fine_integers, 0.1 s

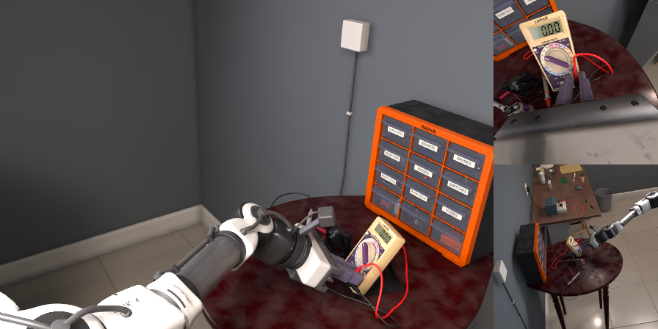R 850 438 795, 75 37 -54, 44 -90 -1, 13. Camera 813 -228 1320, -20 87 -44, 97 22 1
85031,43786,79509,-25116,-5689,-13666,1333

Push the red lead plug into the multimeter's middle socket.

83921,43217,80286,-25115,-5706,-13682,1333
